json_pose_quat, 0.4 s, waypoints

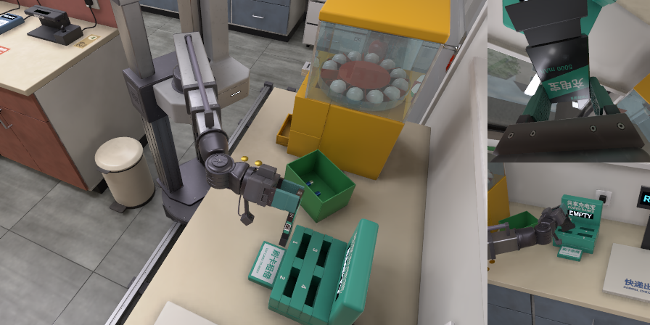R 700 -140 1035, 88 47 -2, -40 73 -56, 63. Camera 952 -490 1615, -52 42 -75, 62 78 1
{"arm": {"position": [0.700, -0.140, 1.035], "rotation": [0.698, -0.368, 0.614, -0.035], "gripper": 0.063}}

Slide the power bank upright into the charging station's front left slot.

{"arm": {"position": [0.750, -0.144, 1.041], "rotation": [0.688, -0.181, 0.684, 0.162], "gripper": 0.054}}
